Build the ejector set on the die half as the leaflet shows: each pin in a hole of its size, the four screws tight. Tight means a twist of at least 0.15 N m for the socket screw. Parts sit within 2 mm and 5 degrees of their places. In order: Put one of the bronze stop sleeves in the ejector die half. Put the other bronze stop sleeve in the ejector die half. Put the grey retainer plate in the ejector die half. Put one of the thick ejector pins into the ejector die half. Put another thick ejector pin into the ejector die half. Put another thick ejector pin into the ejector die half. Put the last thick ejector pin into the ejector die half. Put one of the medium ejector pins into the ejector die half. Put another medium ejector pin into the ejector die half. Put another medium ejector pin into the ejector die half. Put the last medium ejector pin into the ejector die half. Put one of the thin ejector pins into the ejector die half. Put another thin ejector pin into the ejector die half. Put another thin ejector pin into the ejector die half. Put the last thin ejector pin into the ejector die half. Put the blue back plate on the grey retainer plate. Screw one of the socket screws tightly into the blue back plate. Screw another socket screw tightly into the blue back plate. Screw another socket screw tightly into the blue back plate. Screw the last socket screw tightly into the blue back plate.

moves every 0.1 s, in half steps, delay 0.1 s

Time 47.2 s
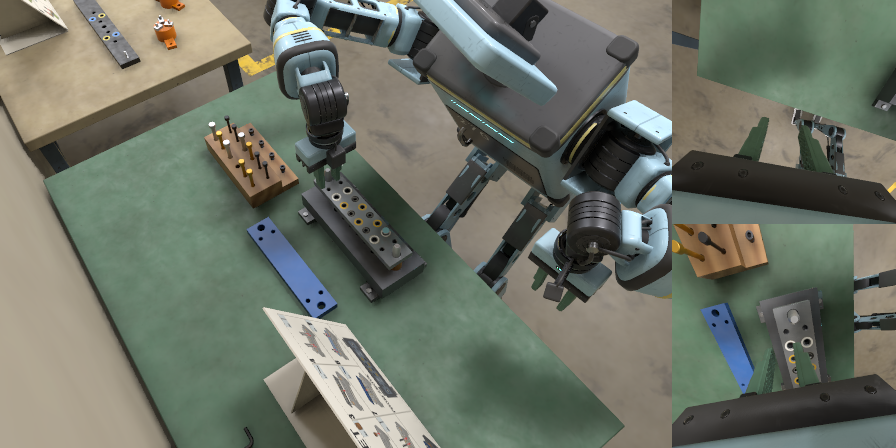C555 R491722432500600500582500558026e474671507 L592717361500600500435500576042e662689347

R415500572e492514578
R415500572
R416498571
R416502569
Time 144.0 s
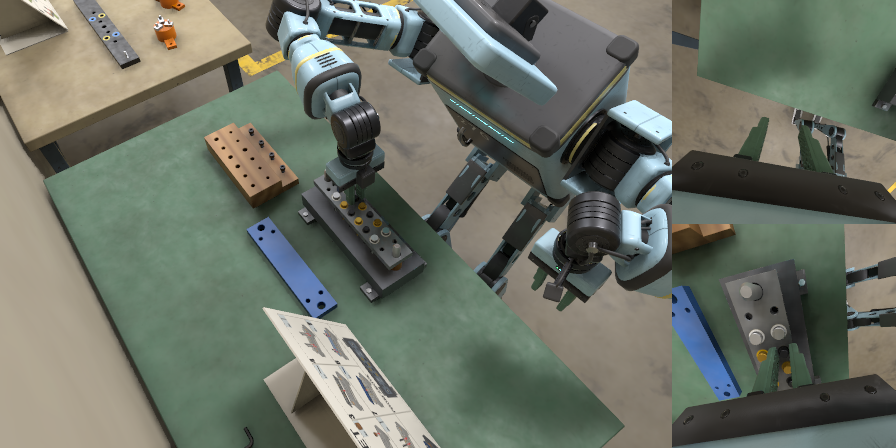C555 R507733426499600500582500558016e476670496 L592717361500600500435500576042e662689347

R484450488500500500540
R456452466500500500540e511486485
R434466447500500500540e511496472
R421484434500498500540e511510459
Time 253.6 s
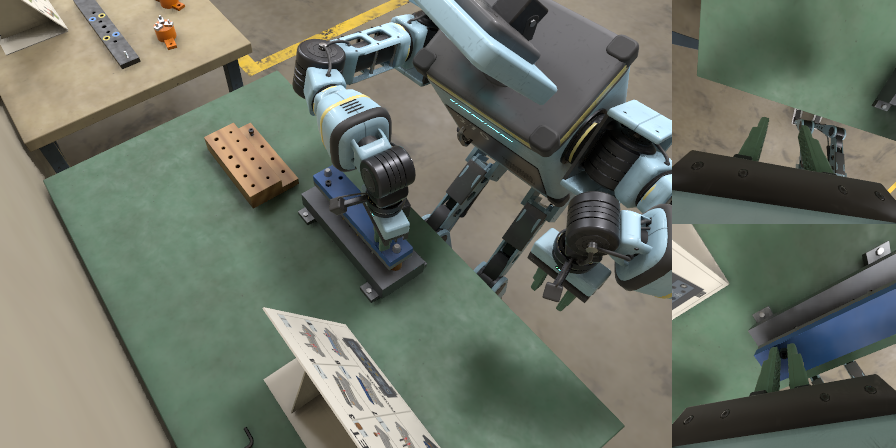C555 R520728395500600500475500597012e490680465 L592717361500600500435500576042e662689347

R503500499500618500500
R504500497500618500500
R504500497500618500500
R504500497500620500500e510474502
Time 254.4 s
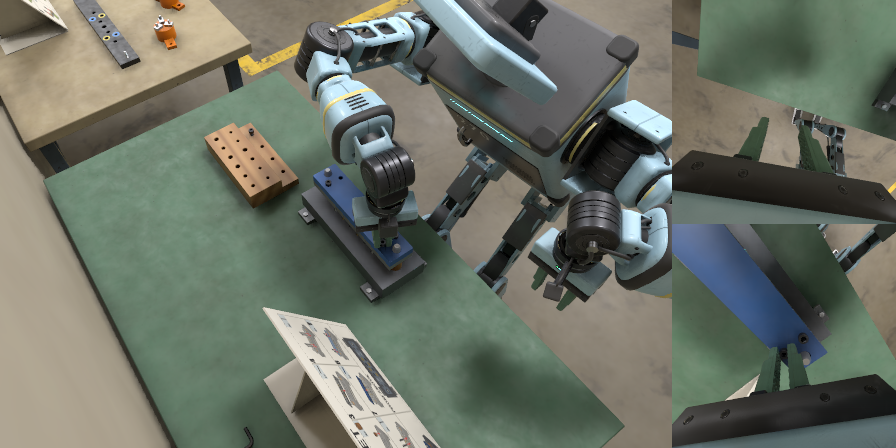C555 R520728395500600501600500503012e493671466 L592717361500600500435500576042e662689347

R500500496499618502500e514472502
R500500496500620500500
R500500496499618502500
R499500497499618502500
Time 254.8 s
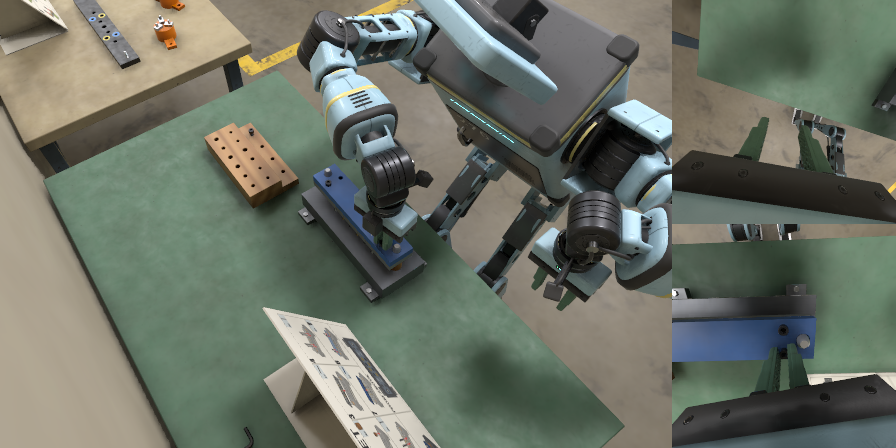C555 R521728395500600501564500424012e495666467 L592717361500600500435500576042e662689347

R499500497499620502500e521470501
R499500497499620502500
R499500497499618502500
R498500499500610500500
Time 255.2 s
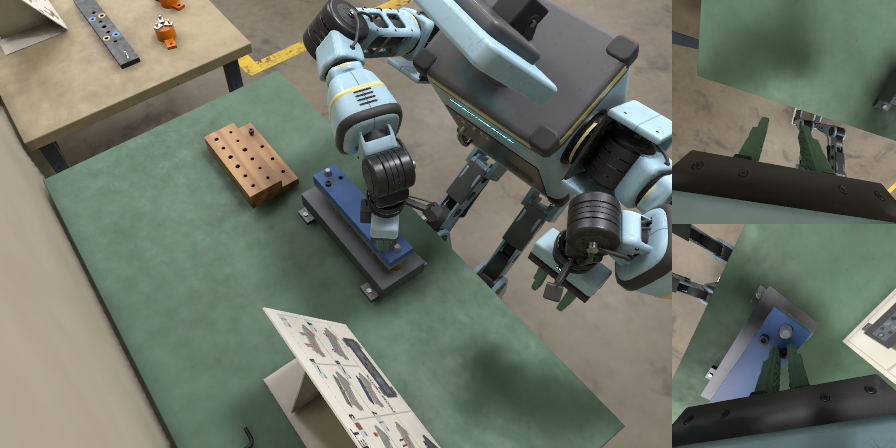C555 R521728395500600500480500402012e499660467 L592717361500600500435500576042e662689347

R498500499500570500500
hold
hold
hold
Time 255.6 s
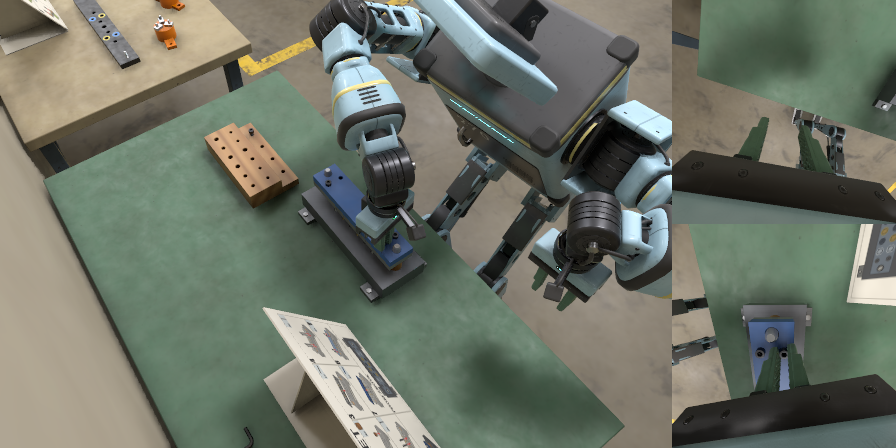C555 R521728395500600500433500426012e502657468 L592717361500600500435500576042e662689347

R500500500500450500510
R500500500500400500506e483520499
R498502499500384500500
R500500500500382500500
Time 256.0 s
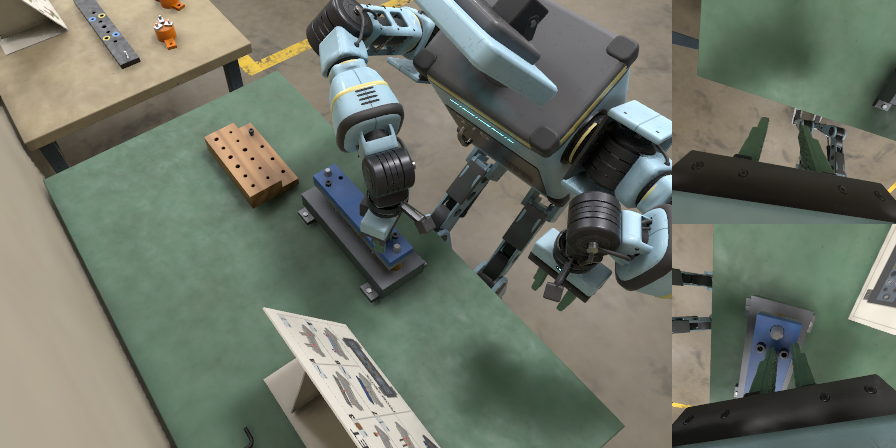C555 R521728395500600500465500406018e500659468 L592717361500600500435500576042e662689347

R500500500500382500500
R500500500500380500500
R500500500500380500500e486524498
R500500500500382500500
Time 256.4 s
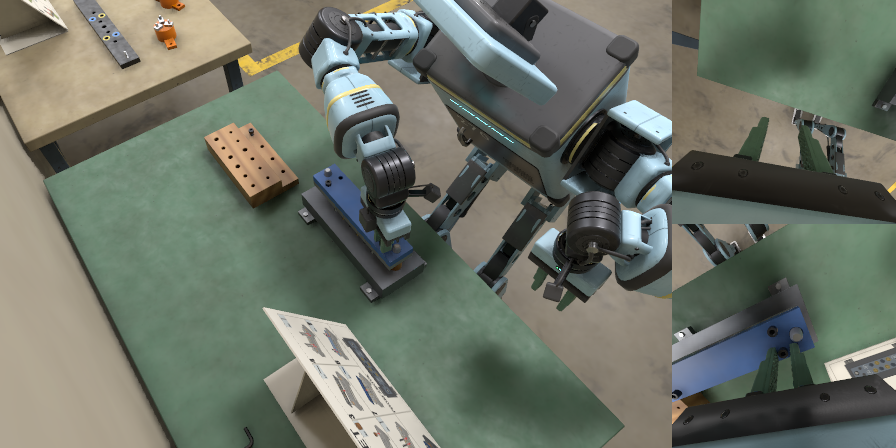C555 R521728395500600500551500414018e496666467 L592717361500600500435500576042e662689347

R502502501500384500500
R500502500501382498500
R500500500501380498500e492520498
R500500500498382499500
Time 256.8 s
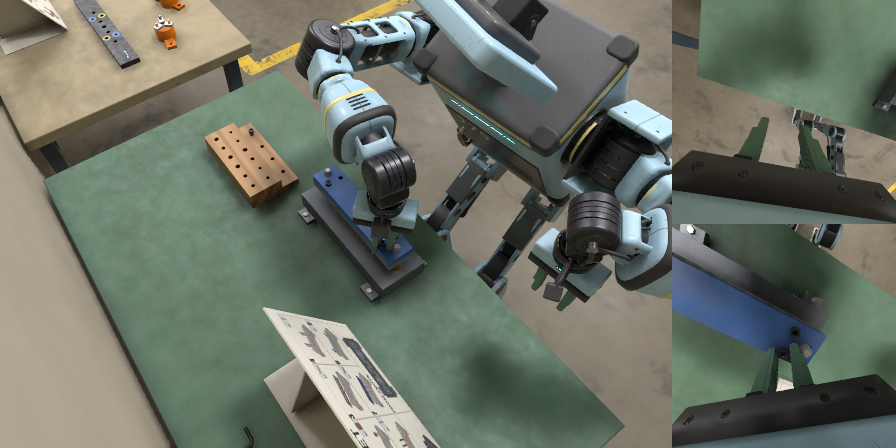C555 R521728395500600501599500487018e493672466 L592717361500600500435500576042e662689347

R500500500498382499500
R500500500500382500500
R500500500500382500500
R500500500500382500500e497512496
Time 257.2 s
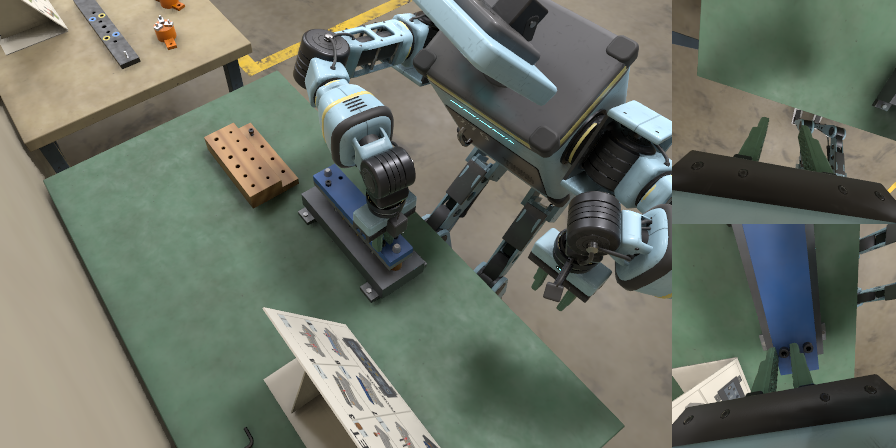C555 R520728395500600500572500569018e491676466 L592717361500600500435500576042e662689347

R500500500500382500500
R500500500500382500500
R500502500500382500500
R500500500500382500500
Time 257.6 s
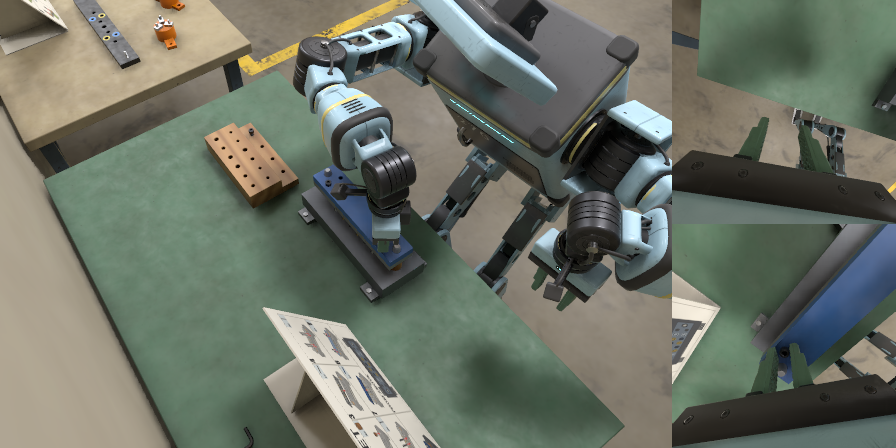C555 R520728395500600500491500600018e490680465 L592717361500600500435500576042e662689347

R500500500500382500500
R500500500500382500500e499508497
R500500500502382501500
R500500500500390500500
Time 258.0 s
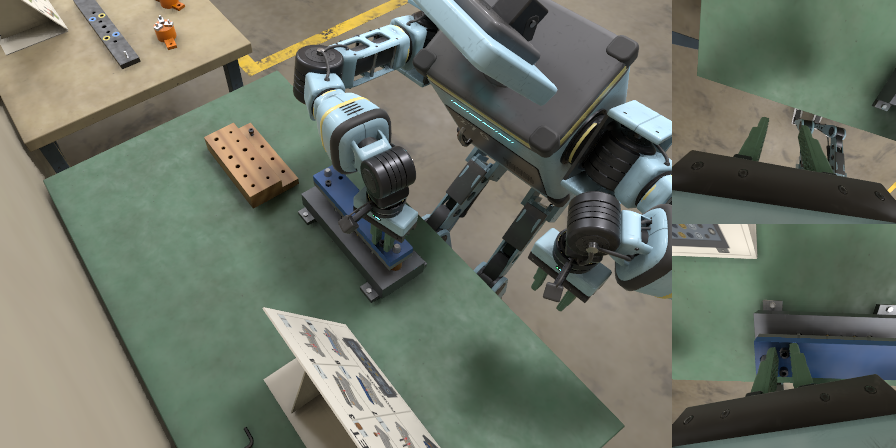C555 R520728395500600500416500555018e490683465 L592717361500600500435500576042e662689347

R500500500500432500500
R500500500500476500500
hold
R500500500
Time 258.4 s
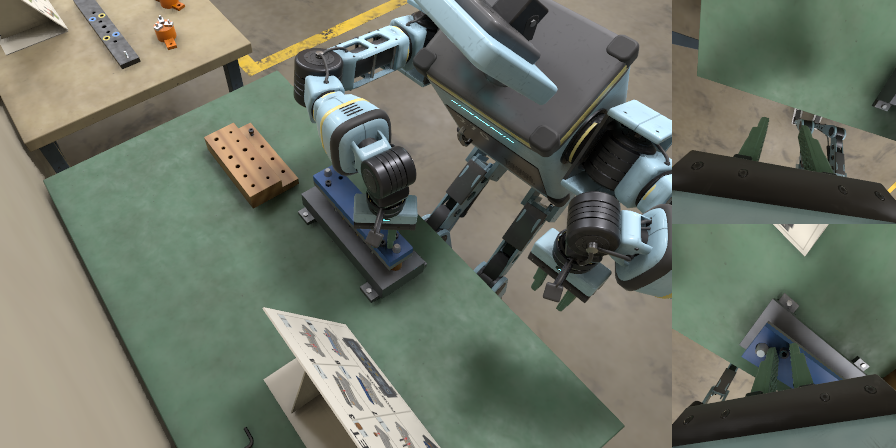C555 R520728395500600500400500505018e489685464 L592717361500600500435500576042e662689347

R500500500500508500482
R500500500500550500500
R500500500500594500500
R500500500500614500500e504482502
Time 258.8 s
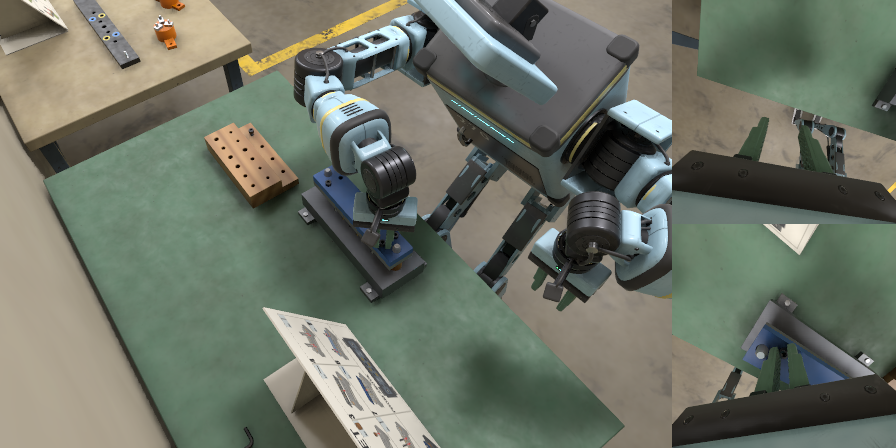C555 R520728395499600500402499521012e489684464 L592717361500600500435500576042e662689347

R502500501500618500500
R502500501500618500500
R503500499500618500500
R503500499500618500500
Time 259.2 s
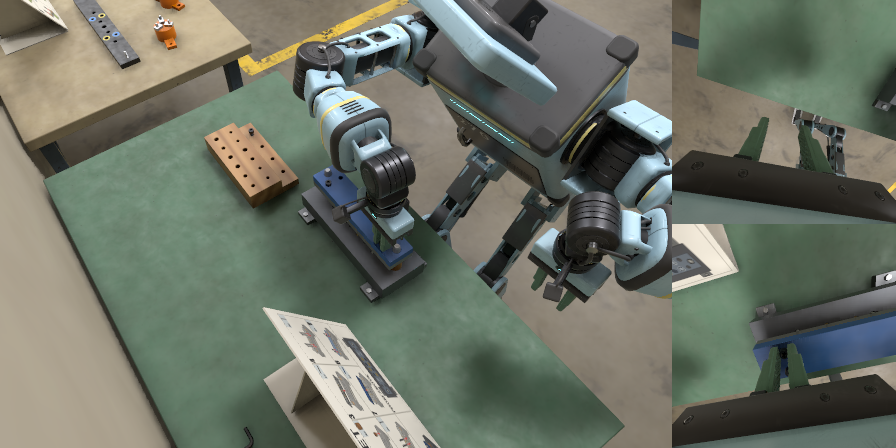C555 R520728395500600500454500589012e490681465 L592717361500600500435500576042e662689347

R503500499500618500500e505480503
R503500499500618500500
R504500497500618500500
R504500497500620500500
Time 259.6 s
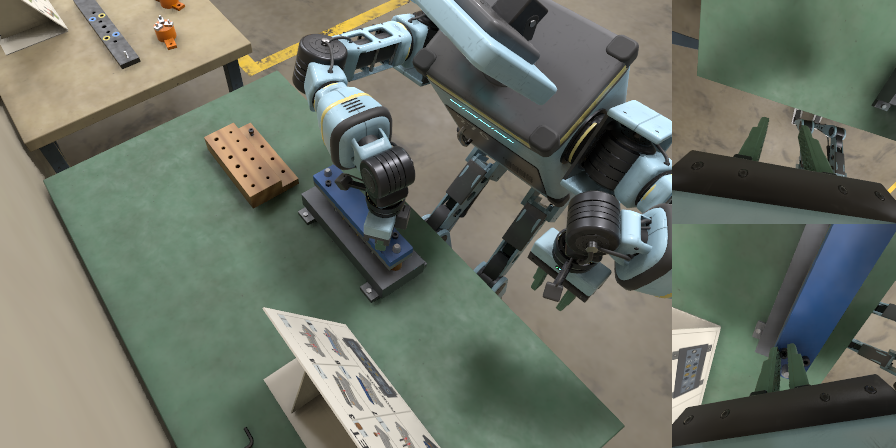C555 R520728395500600500540500591012e491678466 L592717361500600500435500576042e662689347

R502500496500618500500e508480502
R502500496500616500500
R502500496499618502500
R502500496499618502500e512472503
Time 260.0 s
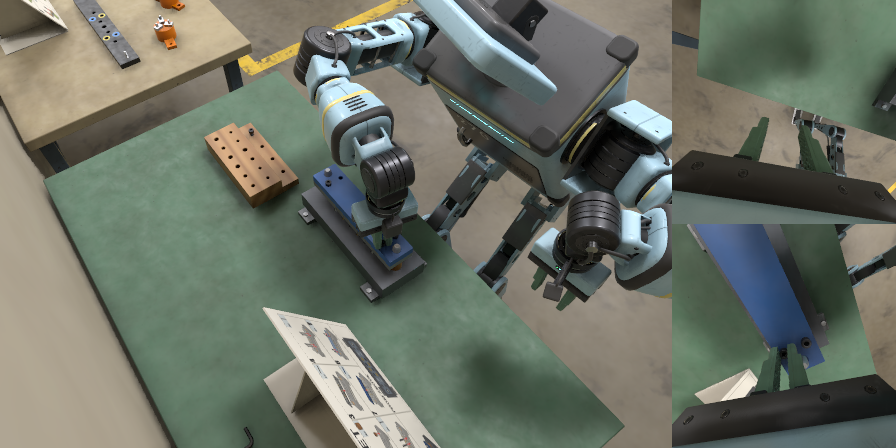C555 R520728395500600501597500525012e492674466 L592717361500600500435500576042e662689347

R502500496499618502500
R500500496499620502500
R500500496499620502500
R500500496499618502500
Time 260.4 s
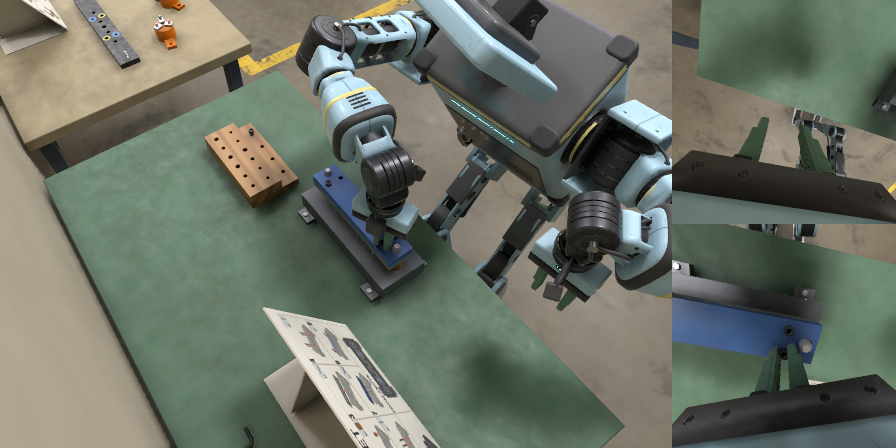C555 R521728395500600501580500440012e494668467 L592717361500600500435500576042e662689347

R499500497499618502500e521466503
R499500497499618502500
R499500497499618502500
R499500497499618502500
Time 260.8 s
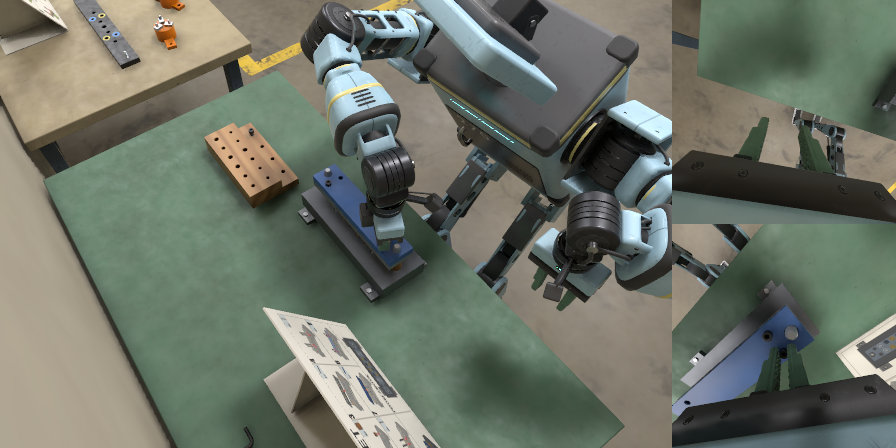C555 R521728395500600500503500400012e498662467 L592717361500600500435500576042e662689347

R499500497502610501500
R498500499500568500500
R498500499499524502500
hold
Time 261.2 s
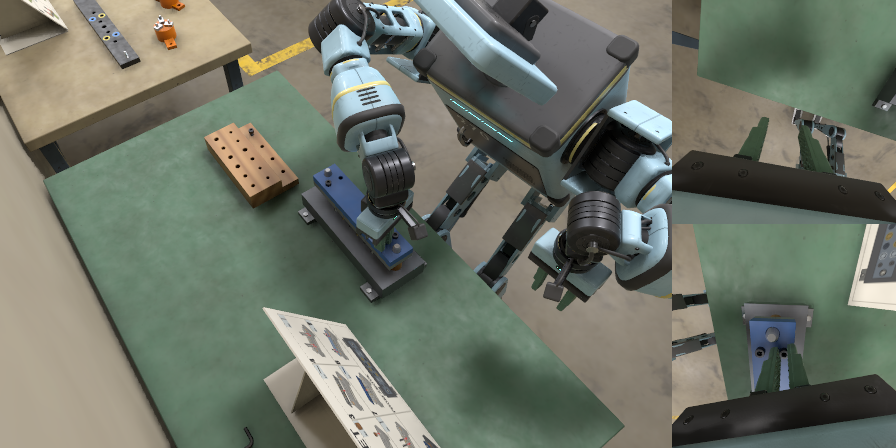C555 R521729395500600500435500424012e502658467 L592717361500600500435500576042e662689347

R498500499500500500500
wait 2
R500500500500454500510
R500500500500408500506
R498502499500390500500
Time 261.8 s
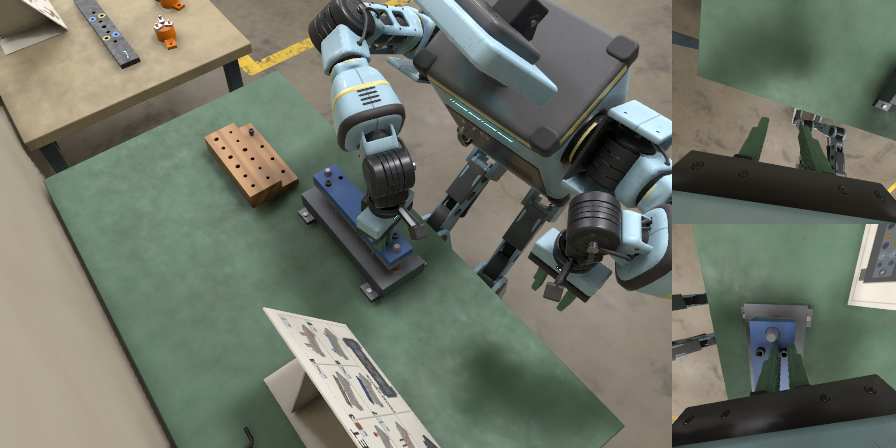C555 R521728395500600500444500417017e501658467 L592717361500600500435500576042e662689347

R498502499500390500500
R500500500500390500500e485522499
R502500501500390500500
R500500500500390500500
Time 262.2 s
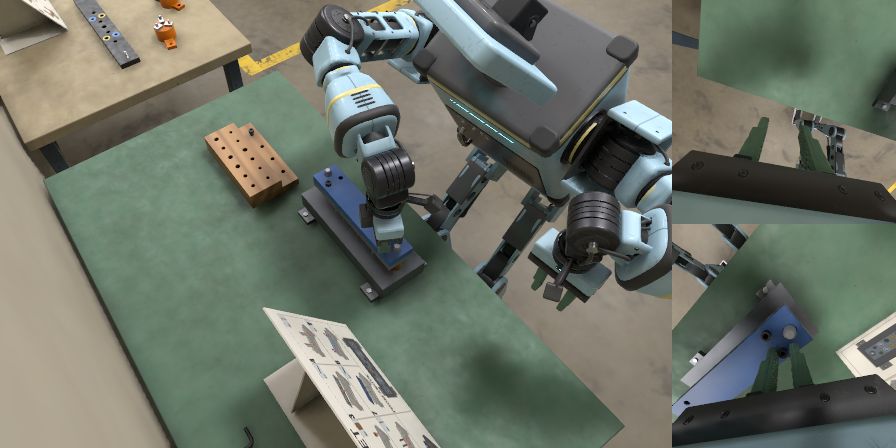C555 R521729394500600500523500403018e497664467 L592717361500600500435500576042e662689347

R500500500500390500500
R500500500500392500500
R502500501501390498500e492516498
R500500500501390498500
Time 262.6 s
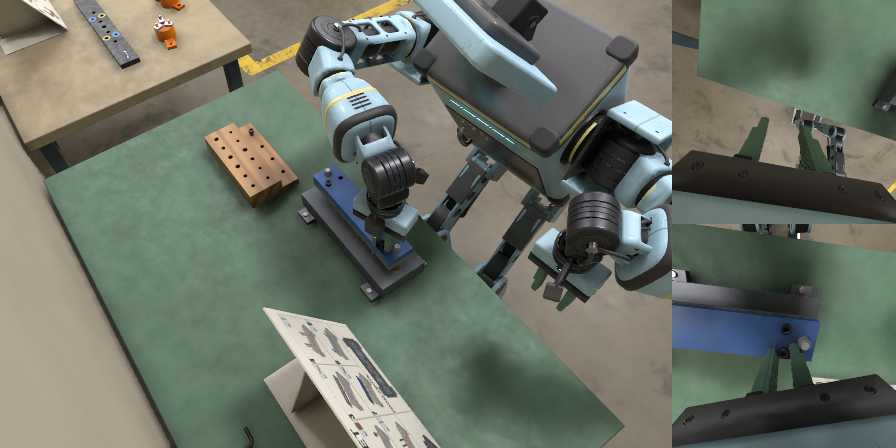C555 R520729395499600500587501451018e494670467 L592717361500600500435500576042e662689347

R500500500500392500500
R500502500500390500500
R500500500500390500500
R500500500500392500500
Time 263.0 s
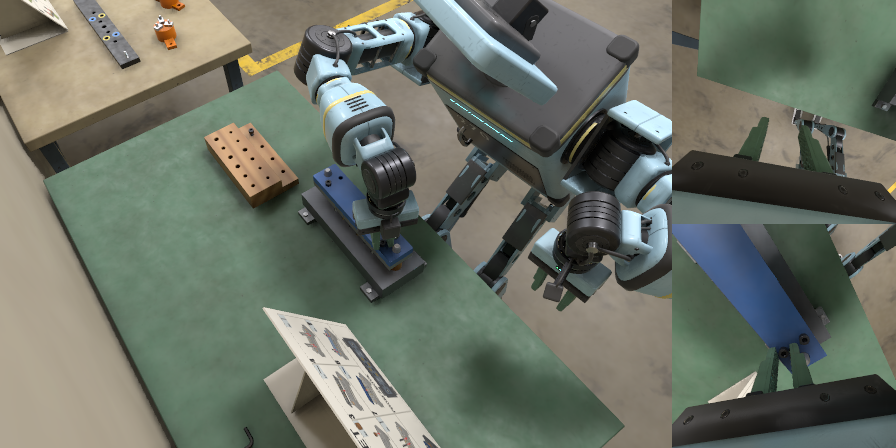C555 R521729395500600500595500532018e492674466 L592717361500600500435500576042e662689347

R500500500501392498500
R500500500501390498500e496514498
R500500500498390499500
R500500500500390500500
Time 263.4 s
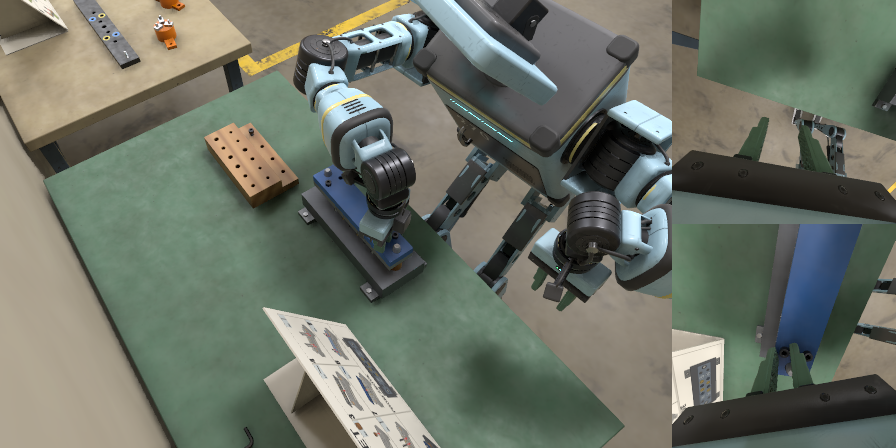C555 R520729395500600501540499591018e491678465 L592717361500600500435500576042e662689347

R500500500500390500500
R500500500500390500500
R500502500500392500500e498508499
R500500500500392500500
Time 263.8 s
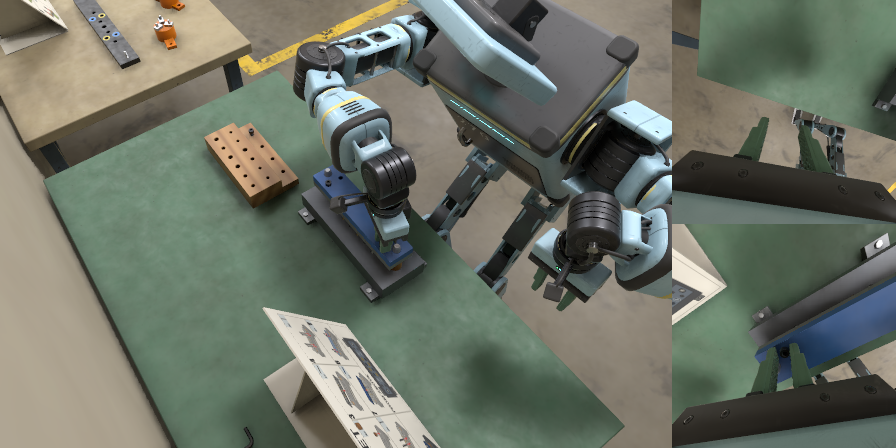C555 R520729395500600500459500591018e490682465 L592717361500600500435500576042e662689347

R500500500500390500500
R500500500500390500500
R498500499500398500500
R498500499500436500500
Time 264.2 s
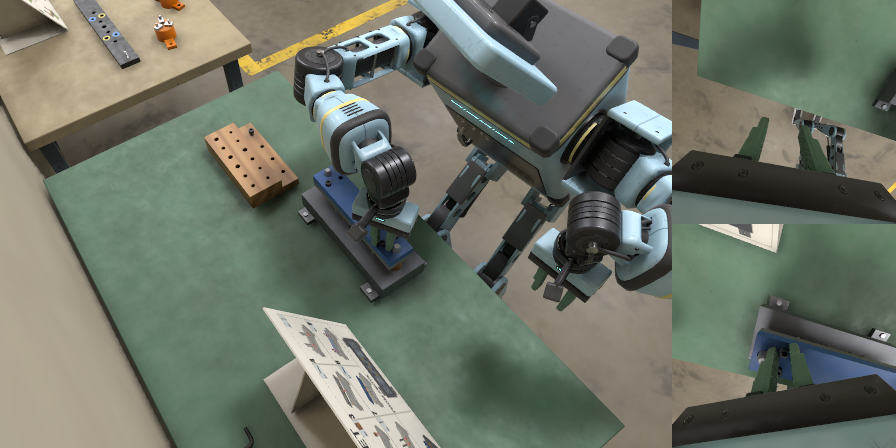C555 R520729395500600500405500532018e489684465 L592717361500600500435500576042e662689347

R500500500502478501483
hold
hold
hold
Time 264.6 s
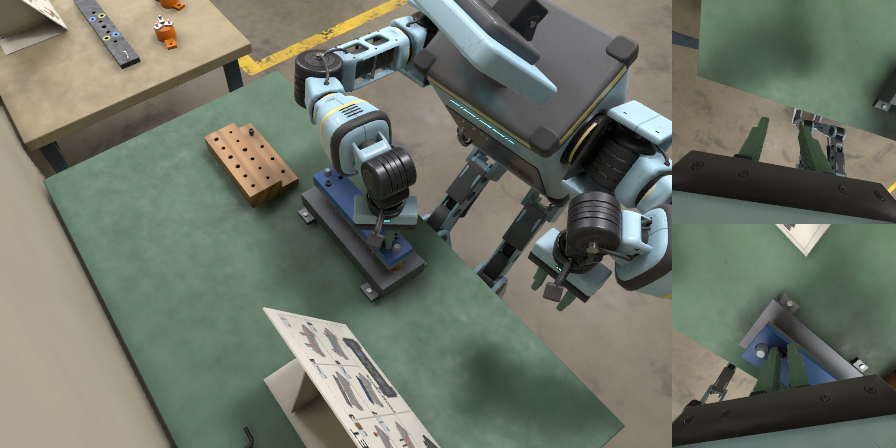C555 R520729395499600501400499503012e490685464 L592717361500600500435500576042e662689347

hold
hold
R500500500500548500500
R500500500500596500500e499488506
R500500500500612500500
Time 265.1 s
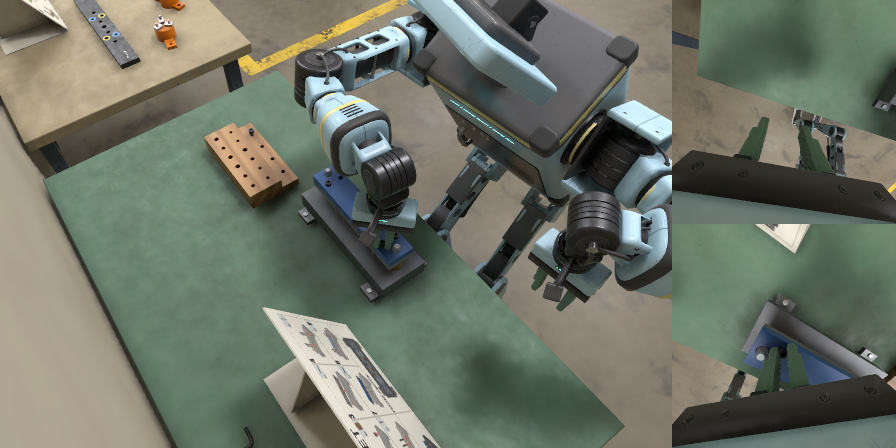C555 R520729395499600501404499529011e490685464 L592717361500600500435500576042e662689347

R502500501500612500500
R502500501500612500500e504482502
R503502499500614500500
R503502499499614502500
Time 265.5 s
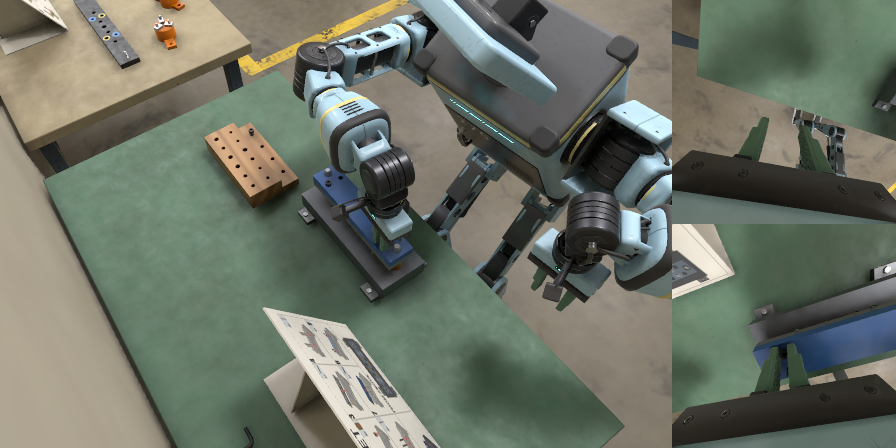C555 R520729395500600501459499591011e490682465 L592717361501600500435500576042e662689347

R503502499499614502500
R503502499500612500500
R504502497500612500500
R504502497500614500500e507478503
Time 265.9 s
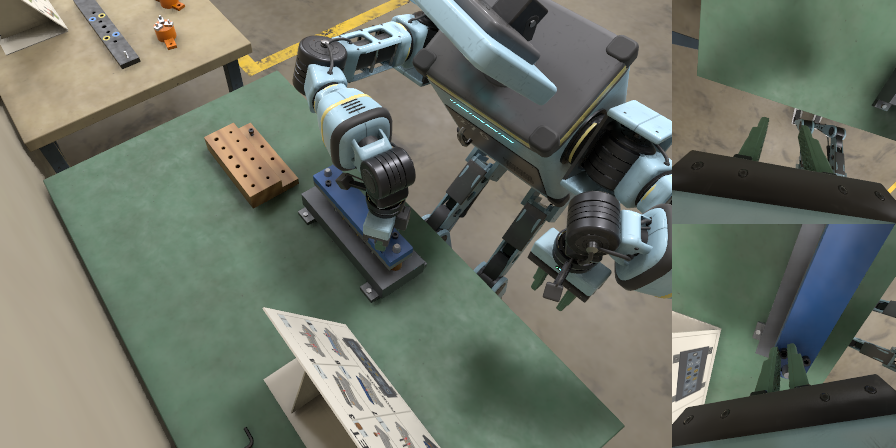C555 R520729395500600501542500591011e490679465 L592717361500600500435500576042e662689347

R502502496498614499500
R502502496498612499500
R502502496500612500500
R502502496499614502500
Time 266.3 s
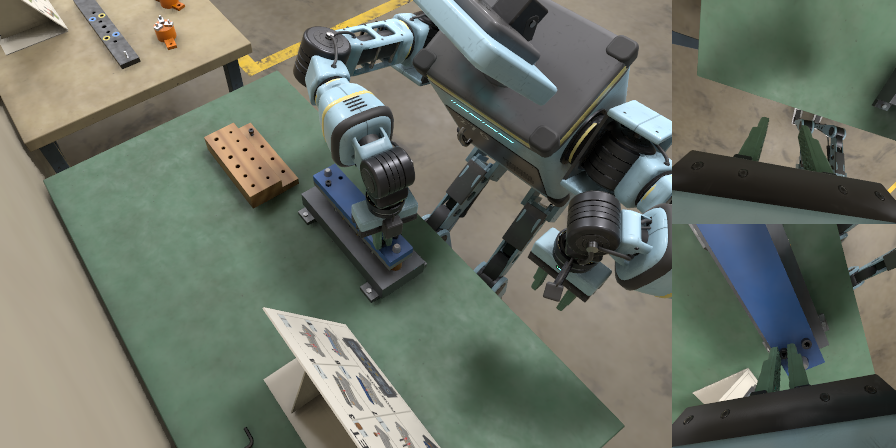C555 R520729395500600501596500527011e492674466 L592717361500600500435500576042e662689347

R502502496499614502500e510476502
R500502496499614502500
R500502496499614502500
R500502496499614502500
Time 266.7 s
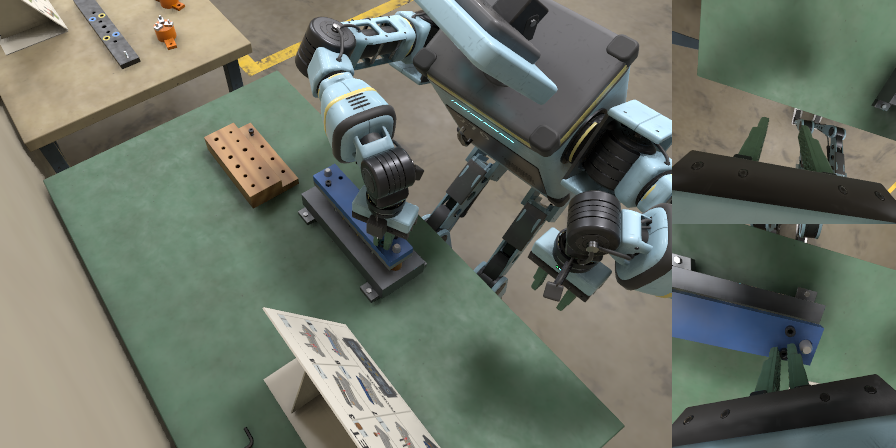C555 R521729395500600501583500444011e494670467 L592717361500600500435500576042e662689347

R499502497499614502500e517472501
R499502497499614502500
R499502497500606500500
R501502498500566500500
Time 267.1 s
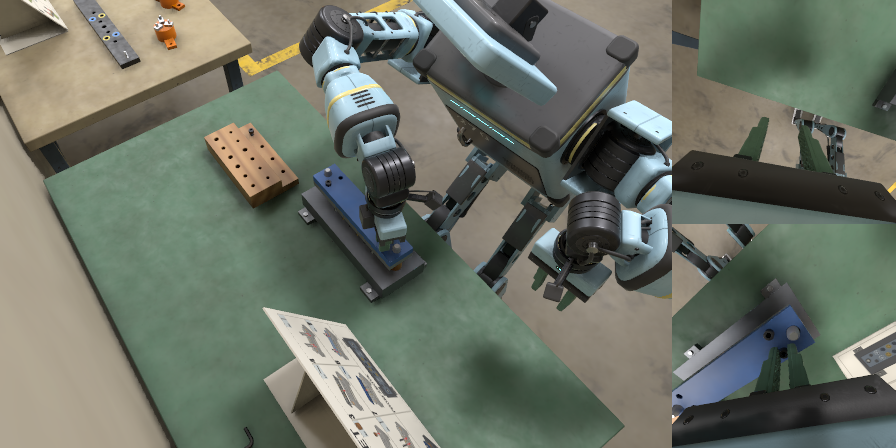C555 R521729395500600500513500401012e497664467 L592717361500600500435500576042e662689347

R501500498500526500500
hold
hold
R499500497500546500500
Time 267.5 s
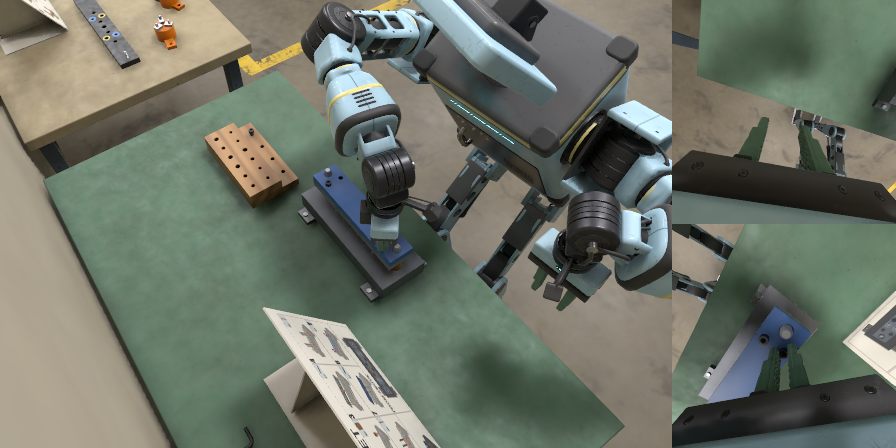C555 R521729395500600500492500400012e498663467 L592717361500600500435500576042e662689347

R499500497500586500500
R501500498499562502500
R501500498499522502500
hold
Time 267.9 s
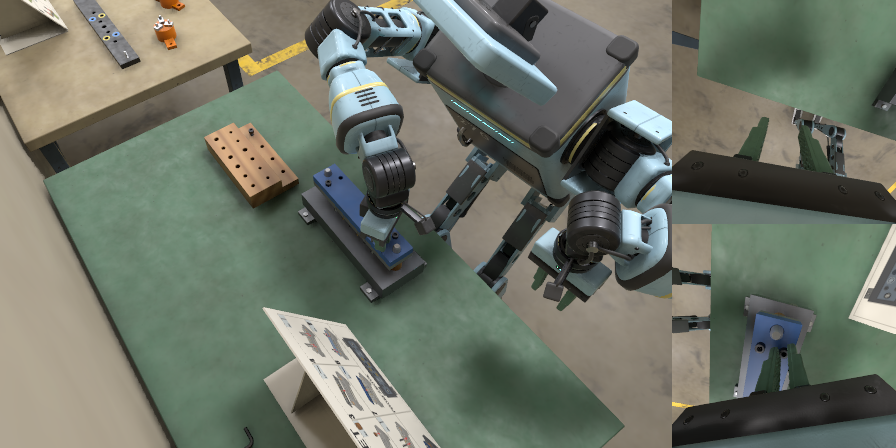C555 R521729395499600500453500412012e500660467 L592717361500600500435500576042e662689347

hold
R501500498498526499500
R501500498498548499500
R498500499500536500500
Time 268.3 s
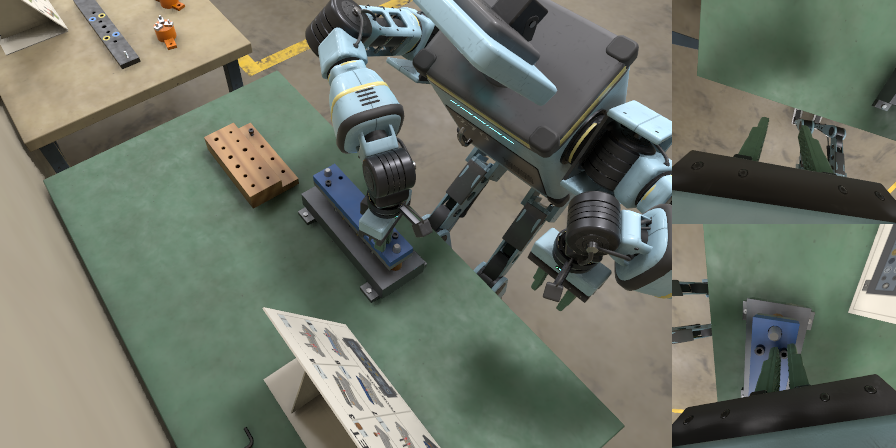C555 R521729395499600500442499419012e500659467 L592717361500600500435500576042e662689347

R498500499500514500500
R500500500500504500500
hold
hold
R500500500500452500510e494506499
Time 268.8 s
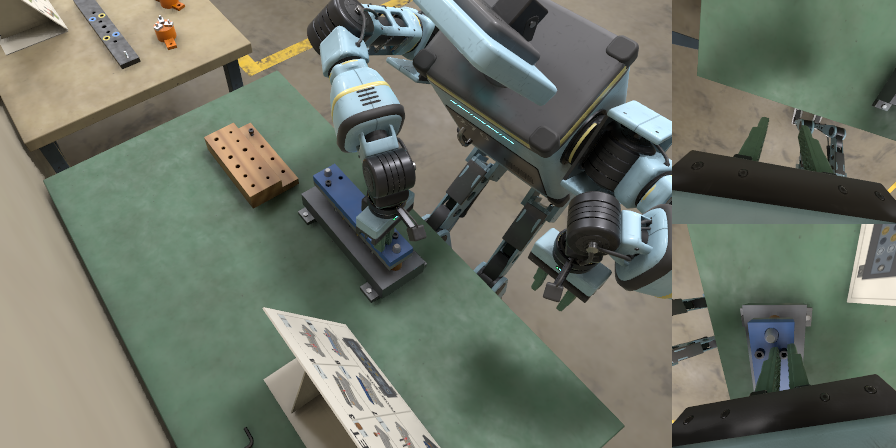C555 R521729395500600500433500425011e501658467 L592717361500600500435500576042e662689347

R500500500500402500506
R500500500500384500500
R498502499500386500500
R500500500500386500500
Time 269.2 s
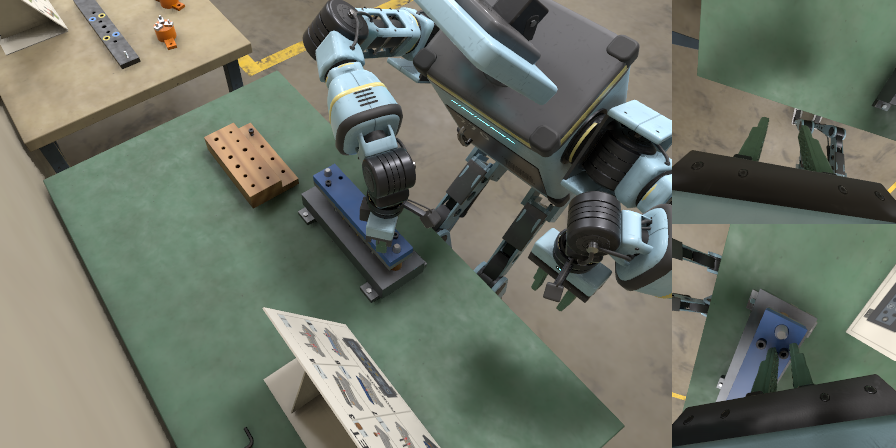C555 R521729395500600500485500401017e498662467 L592717361500600500435500576042e662689347

R500500500500384500500
R500500500500384500500e488522497
R500500500500386500500
R500498500500384500500
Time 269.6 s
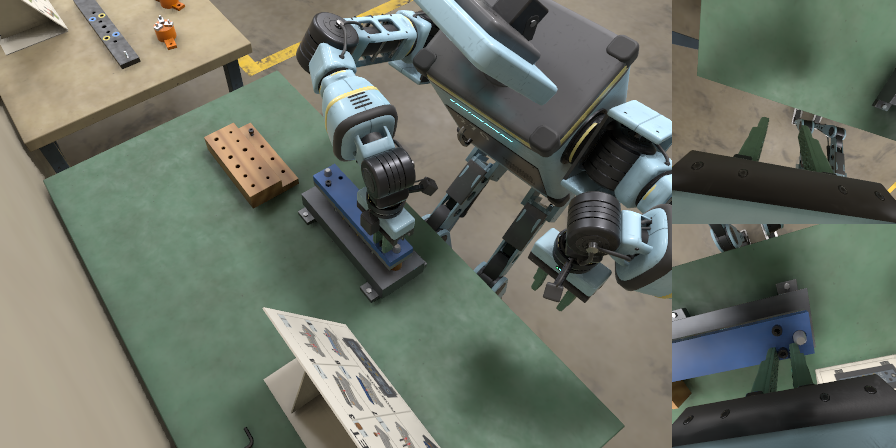C555 R520729395500600500566500425017e494668467 L592717361500600500435500576042e662689347

R500500500500392500500
R500500500500434500500
R500500500500478500483
R500500500
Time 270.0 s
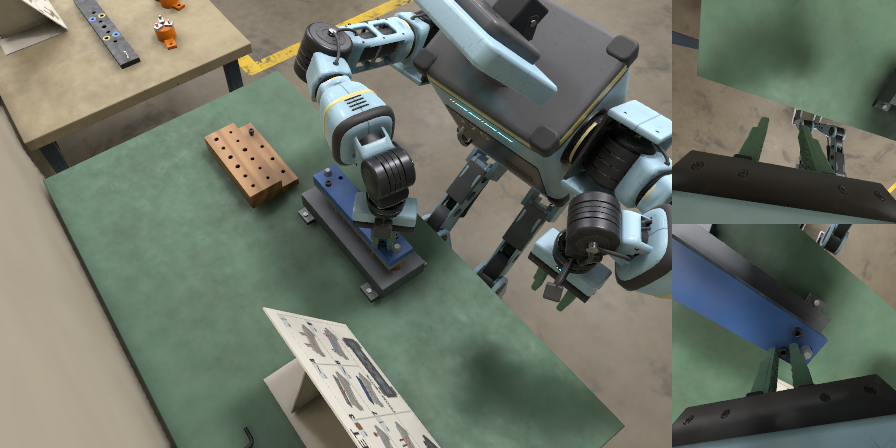C555 R520729395500600500599500488017e492673466 L592717361500600500435500576042e662689347

R500500500500500500500
hold
hold
hold
R500500500500544500500e506486501
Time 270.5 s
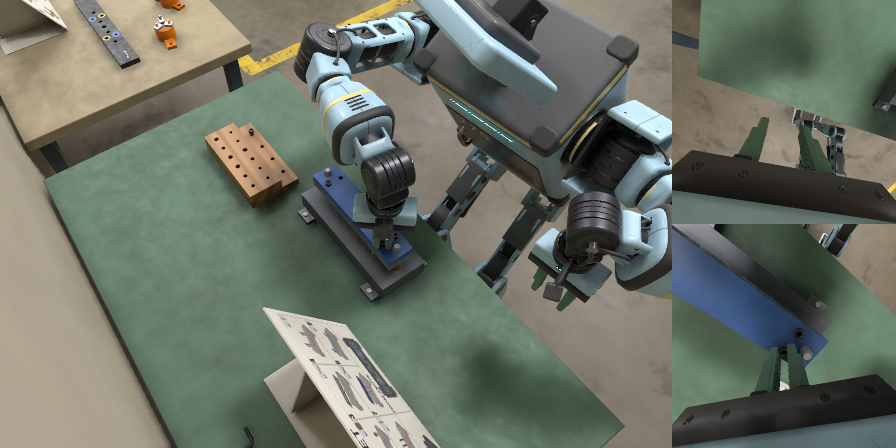C555 R520729395500600500599500489011e492673466 L592717361500600500435500576042e662689347

R500500500500590500500
R502500501500606500500
R502500501500608500500
R502500501500608500500
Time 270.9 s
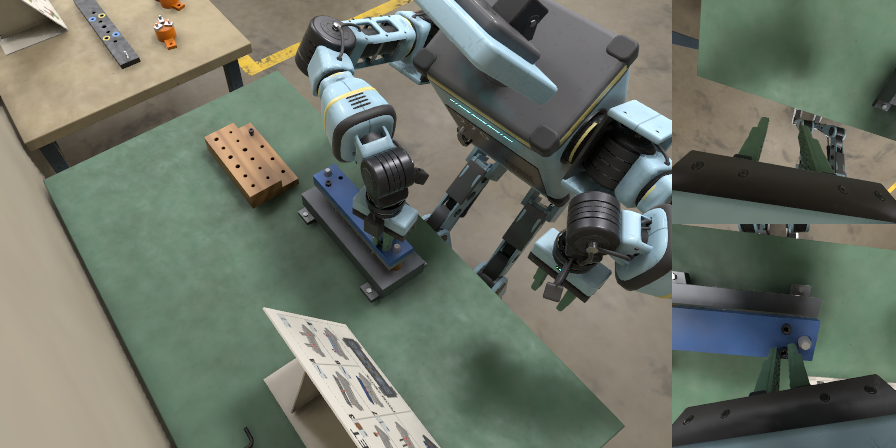C555 R520729395500600500575500433012e494669467 L592717361500600500435500576042e662689347

R500500500500608500500e517472501
R501500498500606500500
R501500498500598500500
R498500499500564500500
